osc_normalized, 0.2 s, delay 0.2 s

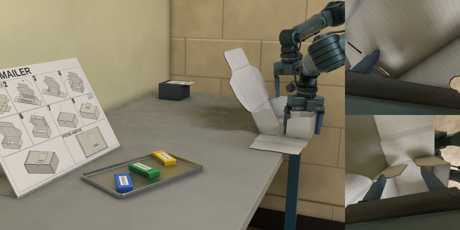R 421 -193 100, -7 2 -100, -99 14 8, 81. L 368 3 13, 4 1 -100, -89 -45 -4, 101. Base. Camera 374 1491 416, 28 -93 -24, -96 -29 0

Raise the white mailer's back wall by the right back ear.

[-0.085, 0.015, -0.045, -0.009, -0.064, 0.001, -0.38, 0.000, 0.000, 0.000, 0.000, 0.000, 0.000, -0.82, 0.000, 0.000, 0.000]
